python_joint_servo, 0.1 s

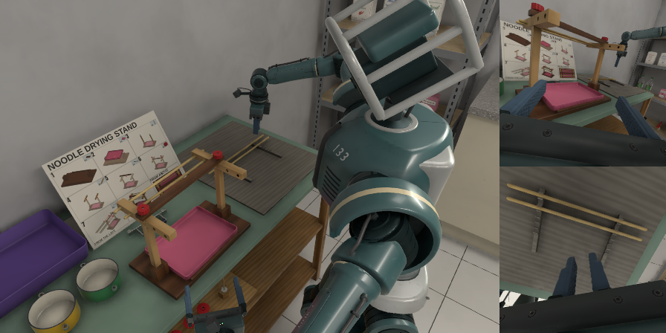R joints 77 88 -92 90 89 -72 1, 381 -553 156, 6 -1 -100, 1 -100 1, 21. L joints 61 55 -124 93 49 61 3, 387 146 123, 38 -92 12, -92 -39 -3, 110. Torso joints 454. Base. Camera 194 700 932, 13 -79 -60, -99 -16 -1
right.servo_j([1.344, 1.539, -1.607, 1.564, 1.551, -1.249, 0.018])
right.gripper.move(0.021)
left.servo_j([1.059, 0.964, -2.169, 1.620, 0.858, 1.070, 0.048])
left.gripper.move(0.110)
torso.move(0.454)
base.move(0.000, 0.000, 0.000)

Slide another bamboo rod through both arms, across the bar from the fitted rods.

right.servo_j([1.279, 1.608, -1.636, 1.517, 1.547, -1.074, -0.446])
left.servo_j([1.060, 0.965, -2.169, 1.622, 0.857, 1.068, 0.048])
